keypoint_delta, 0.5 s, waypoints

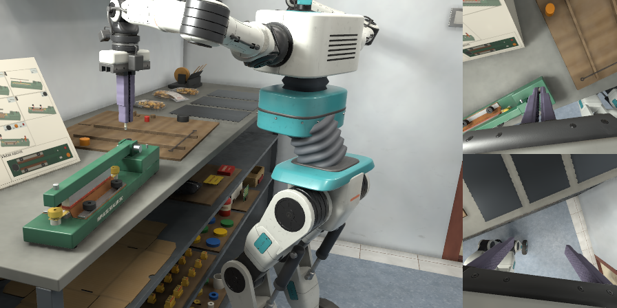R 238 230 1913, 0 100 0, 73 0 68, 128. L -251 286 1163, 0 100 -1, 53 1 85, 5. Base. Camera 428, 2 30 95, 100 -5 0

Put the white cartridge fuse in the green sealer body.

R500500500 L509508486498499496503499505
